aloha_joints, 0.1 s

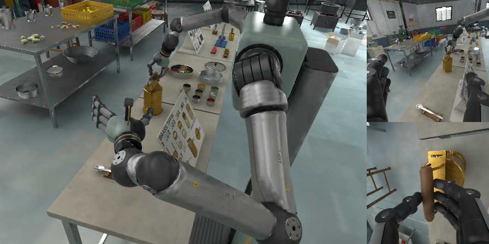R joints 88 69 -102 104 -56 -17 -60, 578 -398 247, 40 0 -92, -92 -1 -40, 16, tips 0 -17 145, 23 16 147, 0 16 146, -23 16 147. L joints -31 47 55 123 -62 45 133, 404 330 499, 49 -87 -7, -86 -47 -19, 126, tips 0 76 145, 23 -74 147, 0 -74 147, -23 -74 147. Torso joints 883. Base. Camera 133 847 888, 15 -79 -59, -96 -25 9
[-0.534, 0.828, 0.955, 2.138, -1.091, 0.778, 2.322, 1.00, 0.000, 0.076, 0.145, 0.023, -0.074, 0.147, 0.000, -0.074, 0.147, -0.023, -0.074, 0.147, 1.531, 1.201, -1.789, 1.807, -0.974, -0.297, -1.044, 0.12, 0.000, -0.017, 0.145, 0.023, 0.016, 0.147, 0.000, 0.016, 0.146, -0.023, 0.016, 0.147, 0.883, 0.000, 0.000, 0.000]

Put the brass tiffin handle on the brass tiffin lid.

[-0.535, 0.828, 0.956, 2.139, -1.091, 0.779, 2.322, 1.00, 0.000, 0.076, 0.145, 0.023, -0.074, 0.147, 0.000, -0.074, 0.147, -0.023, -0.074, 0.147, 1.527, 1.196, -1.789, 1.790, -0.974, -0.282, -1.051, 0.01, 0.000, 0.010, 0.130, 0.023, 0.000, 0.141, 0.000, 0.003, 0.141, -0.023, 0.001, 0.141, 0.883, 0.000, 0.000, -0.001]
